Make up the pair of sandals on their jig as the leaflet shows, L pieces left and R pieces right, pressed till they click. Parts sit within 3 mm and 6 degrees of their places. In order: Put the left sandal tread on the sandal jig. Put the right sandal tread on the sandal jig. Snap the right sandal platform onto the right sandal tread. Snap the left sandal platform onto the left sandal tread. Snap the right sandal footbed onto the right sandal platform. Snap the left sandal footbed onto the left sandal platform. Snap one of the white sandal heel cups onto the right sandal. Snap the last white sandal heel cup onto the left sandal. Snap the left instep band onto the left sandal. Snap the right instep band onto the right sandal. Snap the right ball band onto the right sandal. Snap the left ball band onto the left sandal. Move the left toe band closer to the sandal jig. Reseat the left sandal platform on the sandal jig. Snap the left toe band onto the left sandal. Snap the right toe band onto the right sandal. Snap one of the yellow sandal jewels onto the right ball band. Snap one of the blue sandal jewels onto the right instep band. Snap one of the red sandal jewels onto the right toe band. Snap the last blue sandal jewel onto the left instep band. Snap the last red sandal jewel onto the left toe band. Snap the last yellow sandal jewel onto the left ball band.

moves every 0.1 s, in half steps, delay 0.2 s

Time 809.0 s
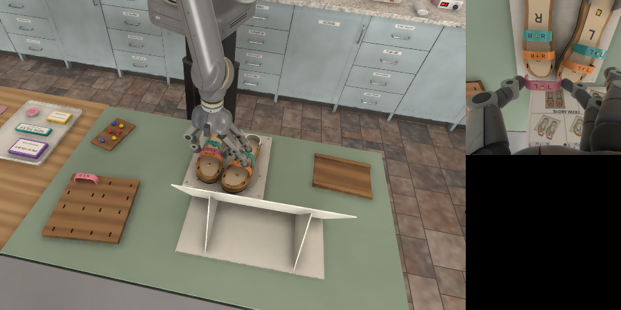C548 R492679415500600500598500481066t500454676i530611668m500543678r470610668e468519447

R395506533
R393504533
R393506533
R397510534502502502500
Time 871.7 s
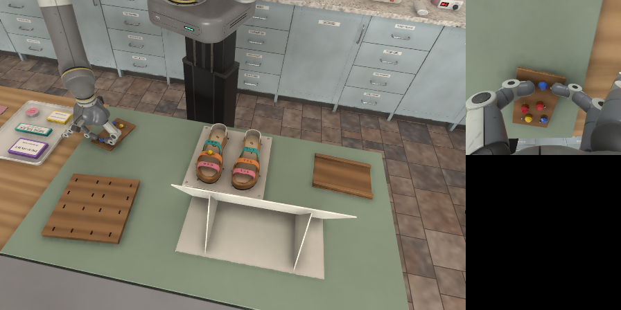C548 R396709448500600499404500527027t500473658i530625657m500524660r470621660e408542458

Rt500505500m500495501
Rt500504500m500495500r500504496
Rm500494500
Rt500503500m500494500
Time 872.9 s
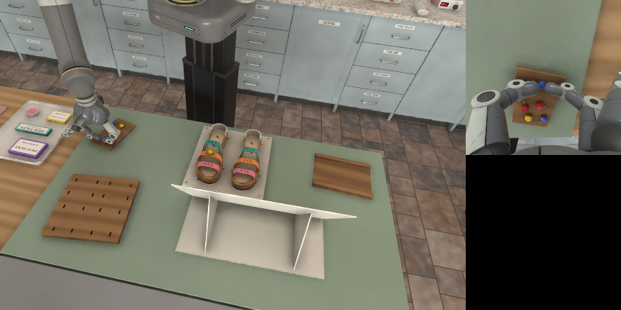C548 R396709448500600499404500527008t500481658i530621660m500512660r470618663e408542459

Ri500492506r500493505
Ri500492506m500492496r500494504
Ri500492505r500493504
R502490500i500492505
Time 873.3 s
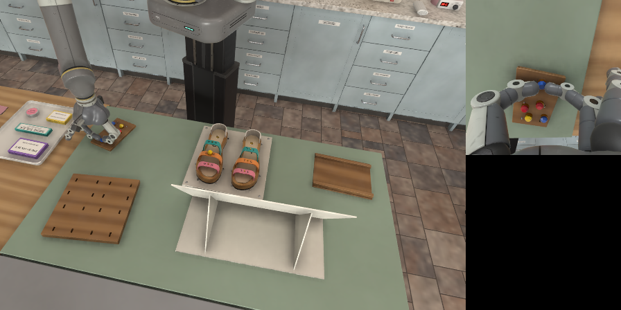C548 R396709448500600499404500527008t500481658i530611668m500512660r470610669e408542459

R504472499i500495503r500494503
R523462497500498500500i500495503r500494503
R559462492i500496502r500494503
R588468488r500494503
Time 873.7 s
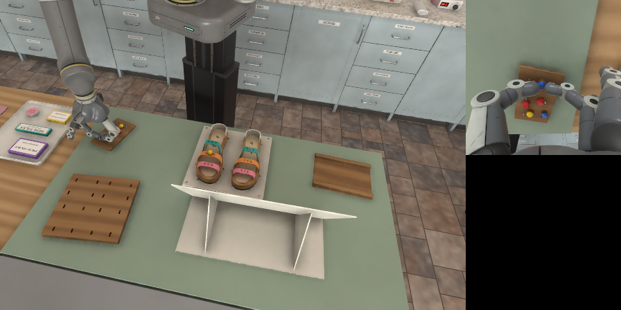C548 R397705448500600499404500526008t500481658i530604672m500512660r470603672e409539459

R603470485502498500500
R608474483502496500500i500497501r500496502
R610476484500496500500
R611478486i500497501
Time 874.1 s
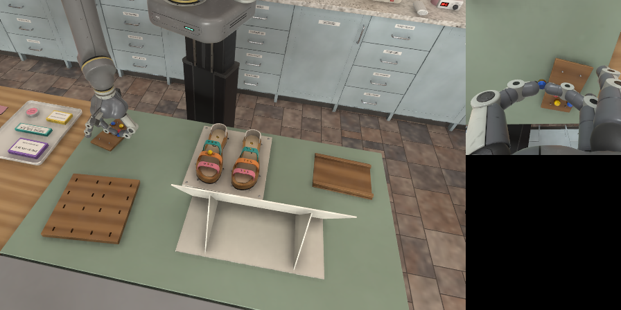C548 R420697445500600500403500524008t500481658i530600674m500512660r470597676e426529453

R611478484500498500500i500496501
R611478484
R611478484500496498500
R611478486500496498500
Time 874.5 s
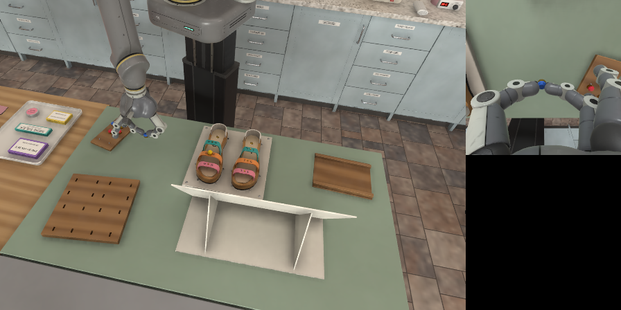C548 R445692441499600499403499523008t500481658i530595676m500512660r470595676e445524448

R610478484
R610478484500498500500
R605480485500496500500
R601484486
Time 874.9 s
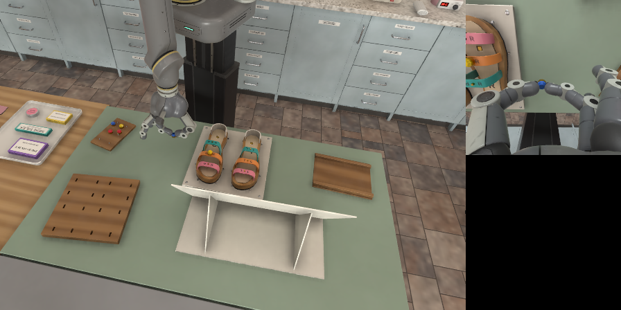C548 R467687438500600499402500522008t500481658i530594676m500512660r470595676e463520447

R597488485500498498500
R586494487e585500522
R563504491500498500500e559506512
R536508495e532510503
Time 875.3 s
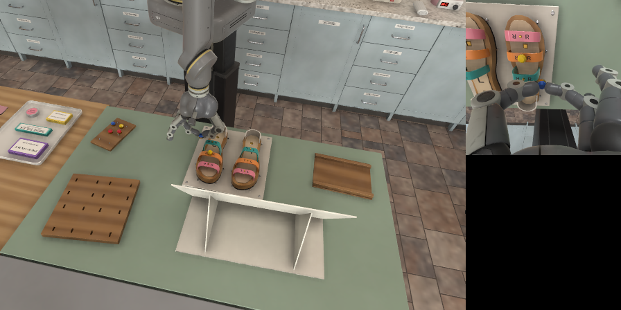C548 R492684434500600500402500520008t500481658i530594676m500512660r470595676e493518453

R513504499e510504500
Re496500499
hold
hold
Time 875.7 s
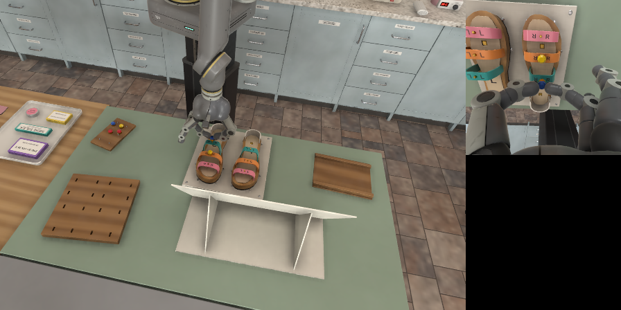C548 R497685434500600500402500519008t500481658i530594676m500512660r470595676e498519453

R500506500
R500510500
R498512498
R498512500
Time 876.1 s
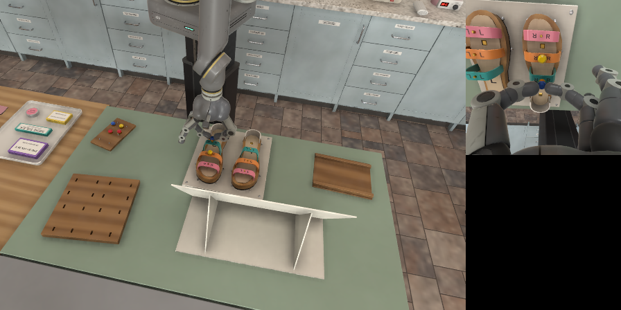C548 R497686434500600500402500519008t500481658i530594676m500512660r470595676e497520452

R500512502
R500514500
R500516500
R500520500
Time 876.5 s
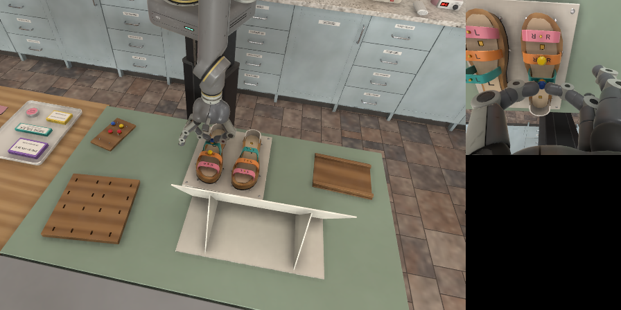C548 R497689434500600500402500519008t500481658i530594676m500512660r470595676e496522450

hold
hold
R498508500
R498502500
hold
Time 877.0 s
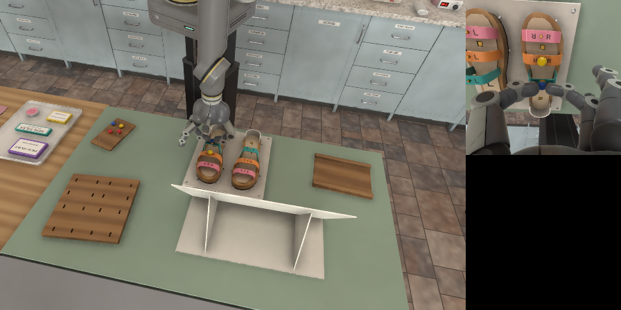C548 R497689434501600499402501519009t500481657i530594676m500513659r470595676e495522449

hold
Rt500504498m500493497
Rt500501499m500498499
R500502500t500499500m500501500
Rt500498500m500502500
Rt500496500m500504500
Rt500495500m500505500
Rt500493501i500514493m500510501r500514492
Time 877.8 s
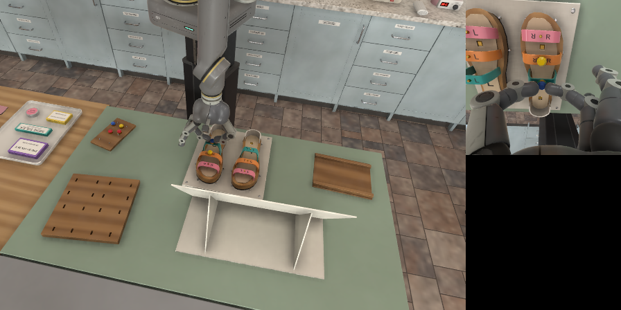C548 R497689434500600500402500519010t500480657i530594676m500513659r470595676e496522449

Rt500495501i500517491r500522487
Rt500497501i500521488r500523485
Ri500515490r500516489
Ri500512491r500509493
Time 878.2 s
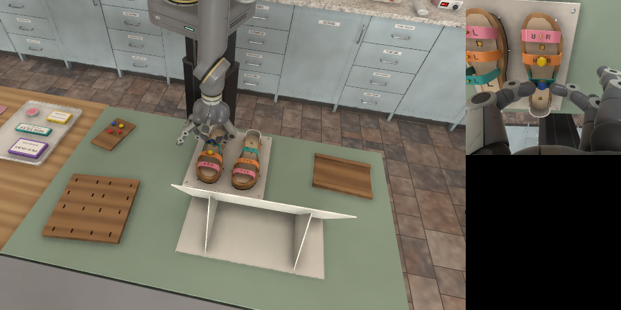C548 R497689434500600500402500519024t500474657i530605671m500522660r470607670e496523449

Ri500508493r500505496
Ri500506495r500502498
Rr500501499
R498496500r500501499
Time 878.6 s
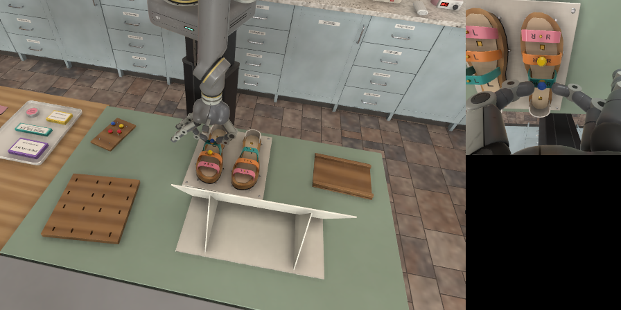C548 R497689434500600500402500519028t500473658i530622659m500524660r470624658e496523449

R496478501r500503497
R487462503500502500500
R452466513500512500500
R420478522500520500500r500504497
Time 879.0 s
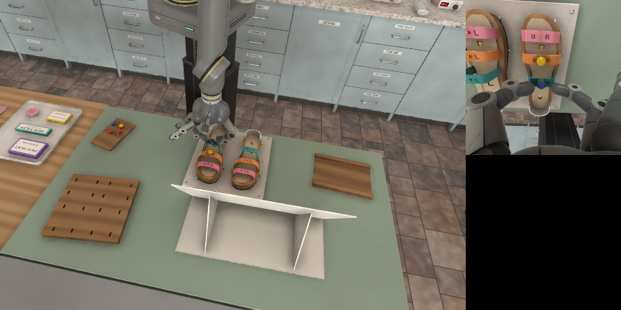C548 R496686434500600500402500519028t500473658i530625657m500524660r470622659e496518453

R403492527500522500500
R403502527500522500500r500502498
R406510528502522500500
R411512527502520500500
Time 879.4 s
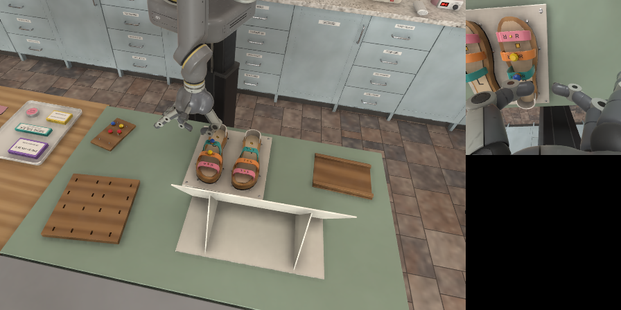C548 R481682438500600499405500531028t500473658i530625657m500524660r470624657e482515452

R409514526500520500500
R403514527500522500500
R398514528500524500500
R394516529500526500500
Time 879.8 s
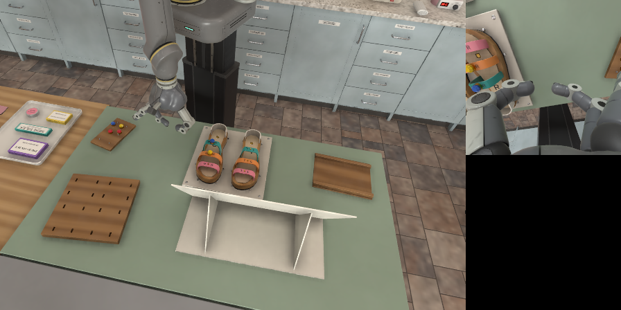C548 R458685445500600500412500548028t500473658i530625657m500524660r470625657e451518451

R394518529500526500500
R392518529500524500500
R392520531500524500500
R394522531500526502500
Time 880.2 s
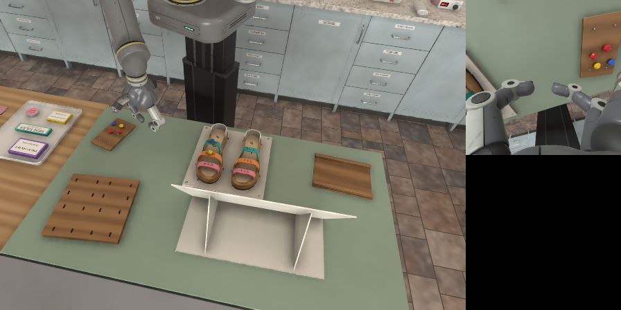C548 R434689451500600500423501564028t500473658i530625657m500524660r470625657e429521458

R398526530500526502500
R405532525500522500500
R420536520500518500500
R450536514500512502500
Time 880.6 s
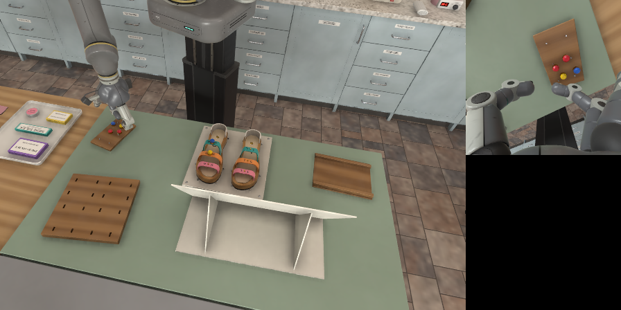C548 R411694458500600500437501578028t500473658i530625657m500524660r470625657e412528466

R476528507500506502500
R491514502
hold
hold
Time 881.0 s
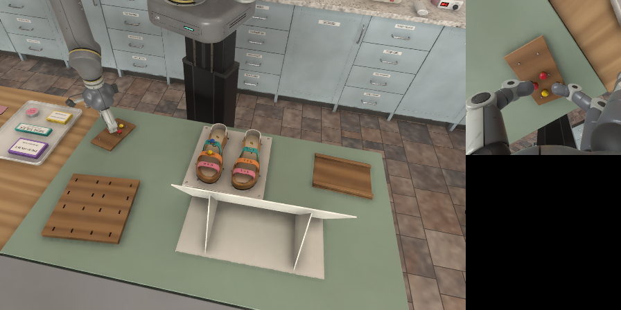C548 R401701461500600500443501582028t500473658i530625657m500524660r470625657e405534467

hold
hold
R500518498502500500500
R502534498
R502534498
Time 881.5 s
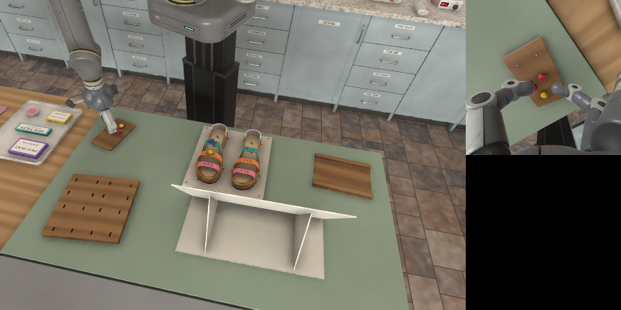C548 R401702461500600500443500582028t500473658i530625657m500524660r470625657e405535466

R500526500
R500514502
hold
hold
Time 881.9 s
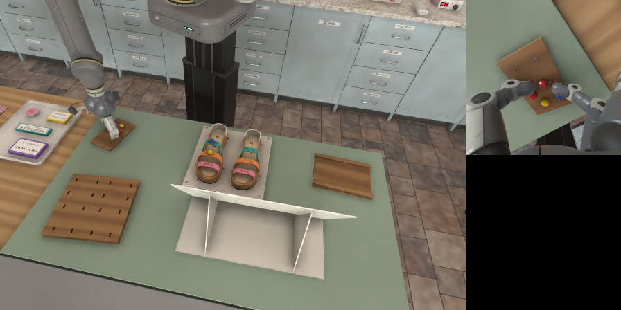C548 R401709460500600501443500582028t500473658i530625657m500524660r470625657e402541465

Rt500505500m500495500
R500500500
Rt500505500m500495500
Rt500504500m500495500
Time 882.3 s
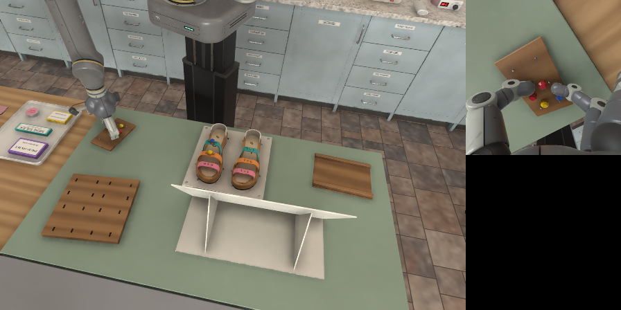C548 R401709460500600500443500582022t500476658i530625657m500521660r470625657e402541465

Rt500503500m500495500
Rt500503500m500495500
Rt500504500m500495500
Rt500504500m500495500
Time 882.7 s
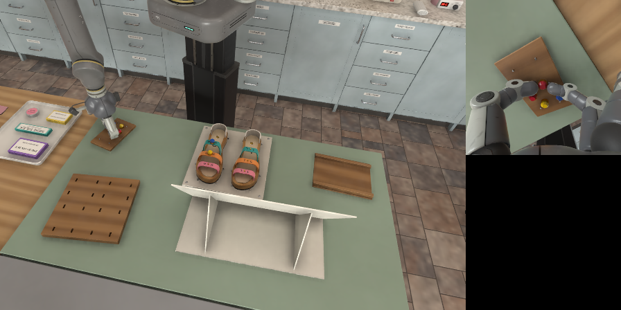C548 R401709460500600500443500582014t500479658i530625657m500516660r470625657e402541465

Rt500505500m500495500
Rt500501498i500499501m500497498r500499501
Rt500502497i500495504m500495496r500495504
Ri500493506r500493506
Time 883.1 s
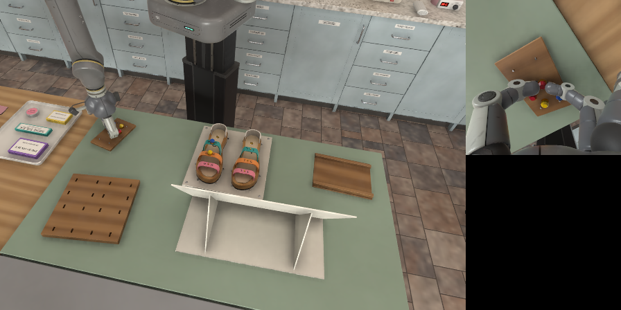C548 R401709460500600500443500582008t500482659i530625657m500513661r470625657e402541465

Rt500504498i500493506m500493497r500493506
Rt500505498i500492506m500493497r500492506
Ri500492506m500492497r500492506
Rt500506497i500492506m500491496r500492506
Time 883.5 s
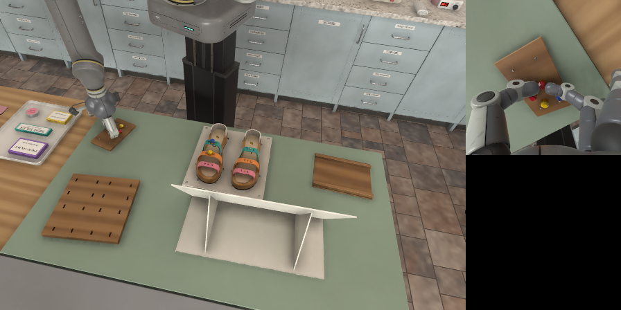C548 R401709460500600500443500582009t500481658i530617664m500513660r470617664e402541465

Ri500492505r500492505
R500496500i500492505m500491495r500492505
R503482496i500493504r500493504
R510466492500498500500i500492504r500493504
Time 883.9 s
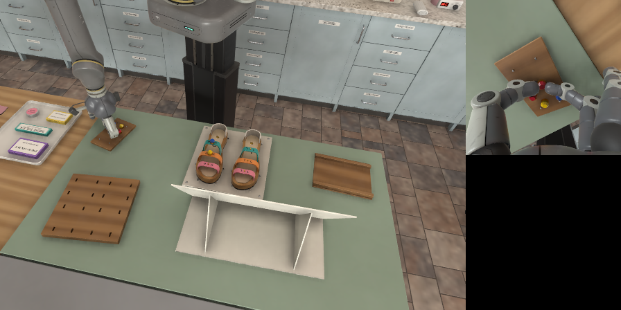C548 R401708460500600500443500582008t500481658i530607670m500513661r470606671e402541465

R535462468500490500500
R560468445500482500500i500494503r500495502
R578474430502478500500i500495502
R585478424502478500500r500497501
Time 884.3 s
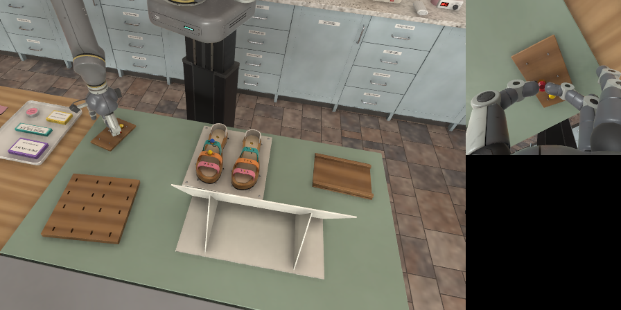C548 R408701454500600500437500578008t500481658i530599674m500513661r470600674e412533460

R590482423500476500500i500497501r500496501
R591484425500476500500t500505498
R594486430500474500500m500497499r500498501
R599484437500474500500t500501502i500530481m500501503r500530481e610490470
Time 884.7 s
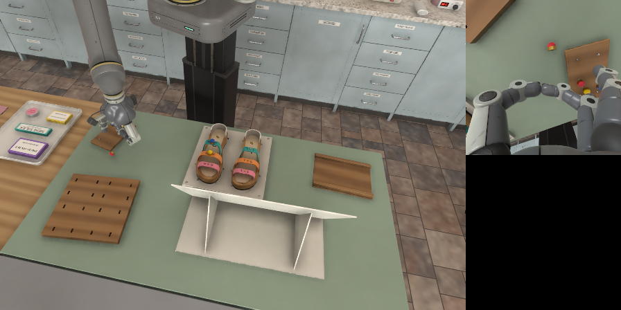C548 R428697436500600500424499565000t500485656i530595676m500506657r470595676e437530447

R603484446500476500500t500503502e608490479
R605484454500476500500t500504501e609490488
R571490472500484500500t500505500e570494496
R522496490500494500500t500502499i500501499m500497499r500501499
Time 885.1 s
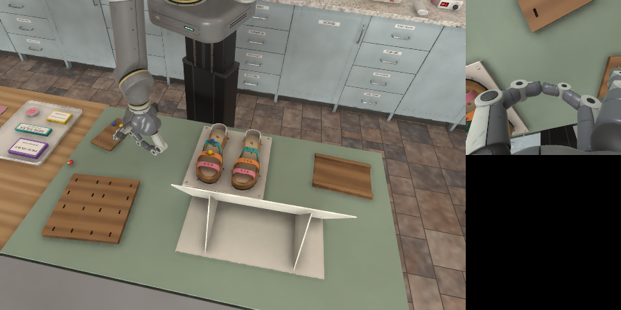C548 R451693424499600501413499549000t500487658i530622659m500507660r470622659e462527441

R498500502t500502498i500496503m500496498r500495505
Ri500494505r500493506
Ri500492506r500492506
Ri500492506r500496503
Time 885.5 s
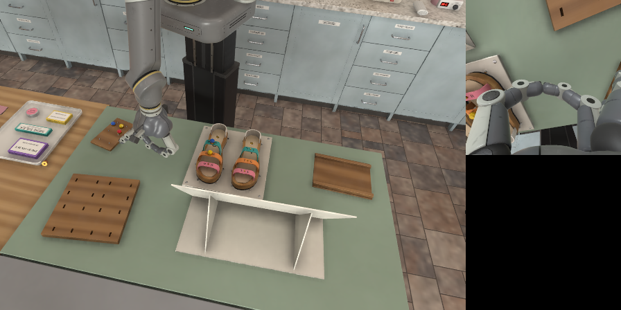C548 R454693423499600500412499547000t500488658i530621660m500507660r470621660e465527441

Ri500493505
Rt500501499m500497499
R485500501500492500500t500499499i500499501m500500499r500505496
R465502501500482500500t500493500i500506496m500508500r500505496
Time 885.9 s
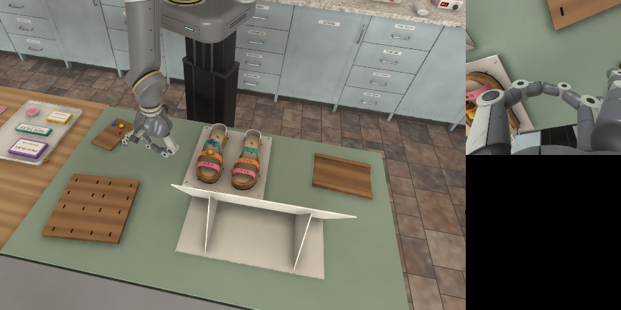C548 R454693423499600501412499547000t500488658i530613666m500507660r470612667e464527441

R434504503500470500500t500487501i500511491m500516501r500512490
R405504505500456500500t500487501i500511491m500517501r500511491
R391506506500446500500t500491500r500510492
R384506507500444500500m500505500r500505496
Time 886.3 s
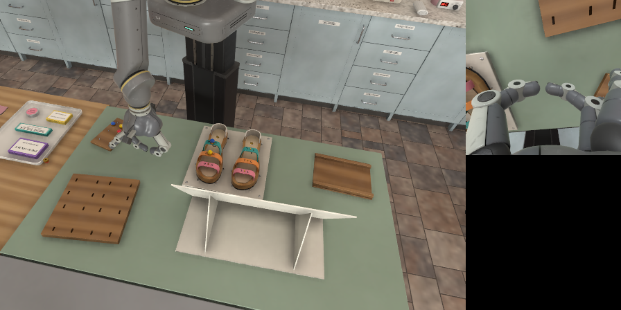C548 R440693423499600500403499525019t500477659i530621660m500520660r470619662e452528443

R382506506500444500500r500503497
R380506506500444498500
R382506506500444498500r500502498
R382506506500444500500r500504496
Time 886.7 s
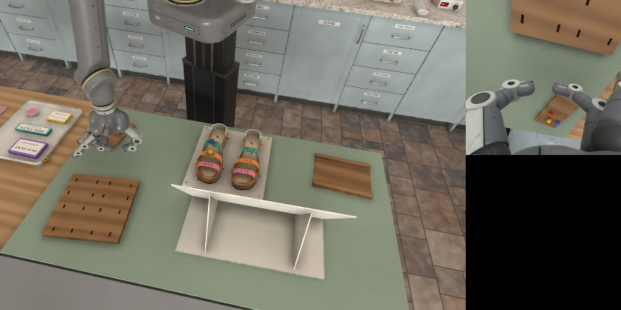C548 R414695425500600500402500480028t500473658i530625657m500525660r470622659e431531448

R382506506500444500500r500504496
R382506506500444500500
R382508506498444500500
R382508506498444500500r500503497
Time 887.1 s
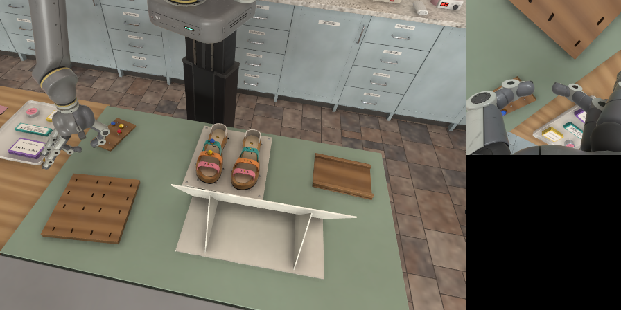C548 R387697426500600501420500440029t500473658i530625657m500525660r470622659e412537458

R386510507500446502500
R392514506500450502500r500503497
R415518505500460500500
R444520503500474500500
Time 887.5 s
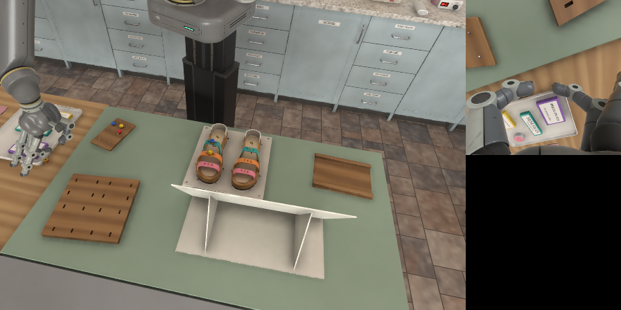C548 R362699428500600500452500412029t500473658i530625657m500525660r470621660e396547469

R473514501498486502500
R492506500r500503497
R500500500500500502500
hold
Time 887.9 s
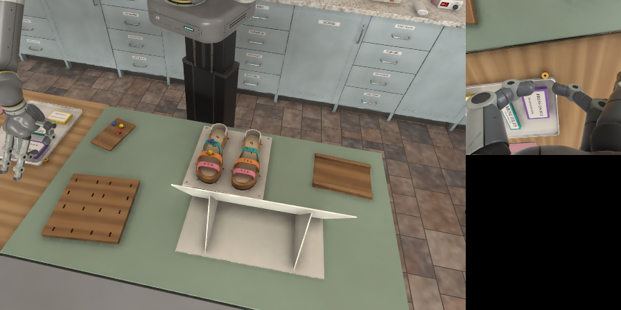C548 R354702428500600500465500407029t500473658i530625657m500525660r470621660e391553472

Rr500503497
R500504498502500511500
R498508498505498527500r500503497
R501510496507496534500r500503497e572486417
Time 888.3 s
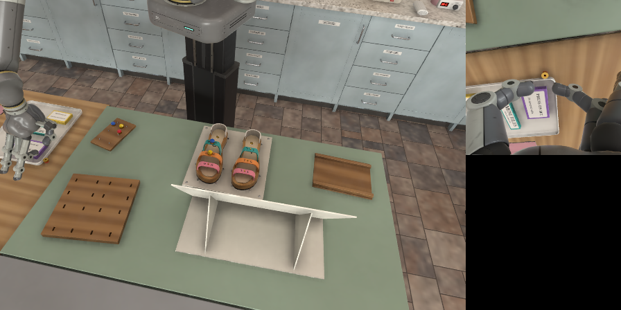C548 R353702428497600501464499407029t500473658i530625657m500525660r470619662e393552470

R503510495507496534500r500506494e581496413
R498512498505496534500e591512406
R498516498506496532500e604526403
R501522496506496528500
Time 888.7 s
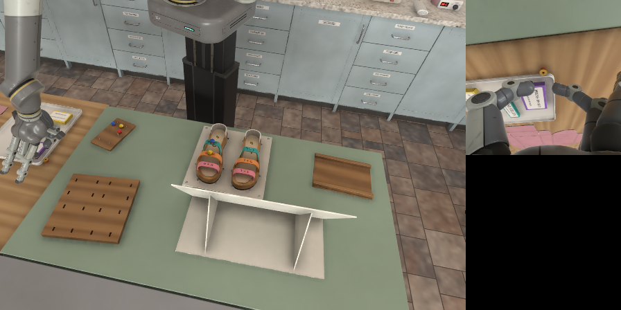C548 R353705428475597504467496406029t500473658i530625657m500525660r470618663e405551457

R501520496503496523500
R498510498501498513500
hold
hold
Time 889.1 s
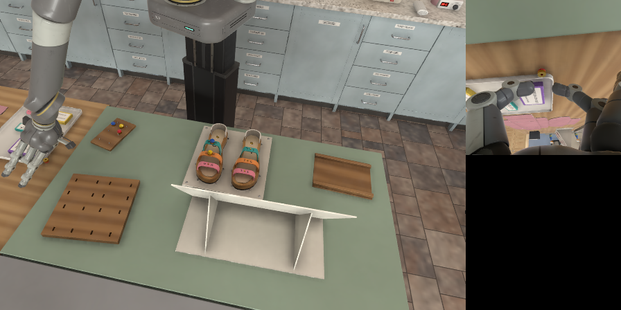C548 R353709427458591506470493405029t500473658i530625657m500525660r470619662e426559438

hold
R502520500
R502536502
R500538502
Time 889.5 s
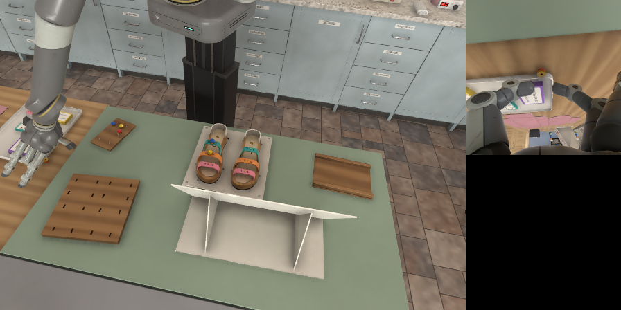C548 R352710427458590506470493405029t500473658i530625657m500525660r470619662e426561437

R500528498
R502516500
R502506502
hold
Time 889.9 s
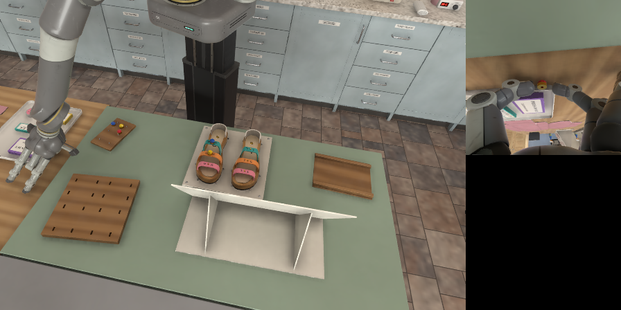C548 R353717428458590507471493405028t500473658i530625657m500525660r470619662e427567436

hold
Rt500504500m500496500
Rt500505500m500495500
R498500500m500495500
Rt500504500m500495500
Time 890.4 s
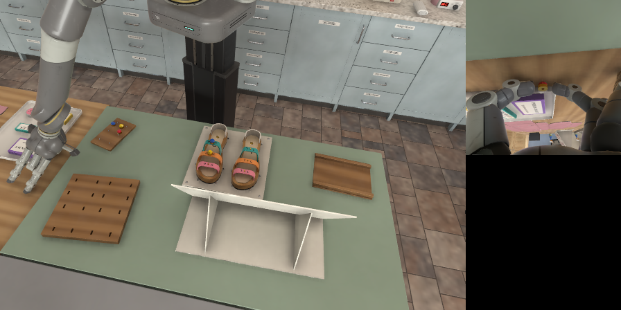C548 R353717427458590506471493405023t500475658i530625657m500522660r470619662e427567436

Rt500503500m500495500
Rt500503500m500495500
Rt500504500m500495500
Rt500499500m500499500
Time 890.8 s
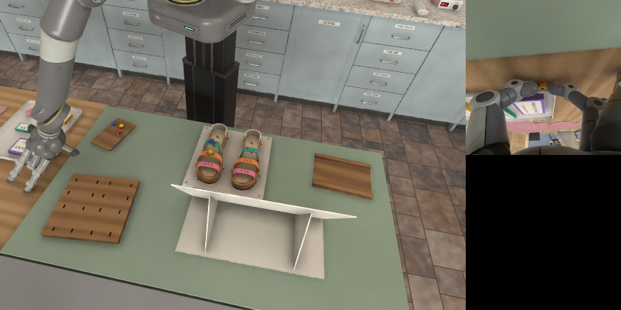C548 R352717427458590506471493405014t500479658i530625657m500516660r470619662e426567436

Rt500501498i500498501m500497498r500505496
Rt500502497i500493506m500495496r500501499
Rt500504497i500493506m500494496r500496503
Rt500504498i500492506m500493497r500492506
Rt500504499i500492506r500493505
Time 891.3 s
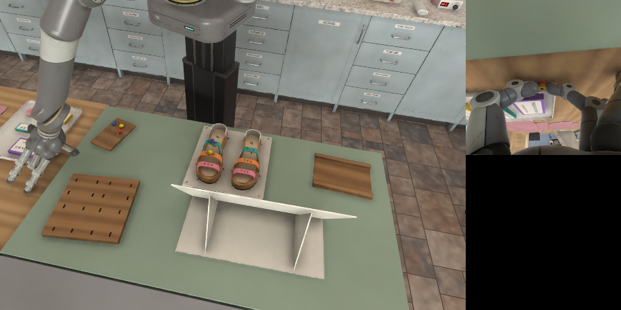C548 R352717427458590506471493405011t500480657i530621660m500515659r470619662e426567436

R500500500i500492506r500497502
Rt500505498i500492506r500499500
R500500502m500493497
R502488502i500492505
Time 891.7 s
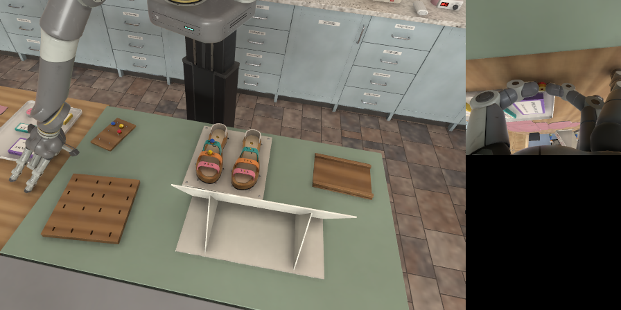C548 R352716427458590506471492405010t500480657i530617663m500514659r470607671e427567436

R504476503i500492505r500504497
R508464500i500492505
R513458497i500492505
R515460497i500492505
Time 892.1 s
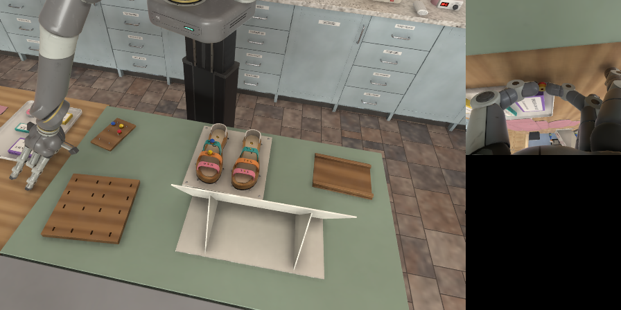C548 R353713428458590506471493405010t500480657i530609668m500514659r470602674e428562436

R515466497i500492504
R509480498i500492504
R502494500
hold
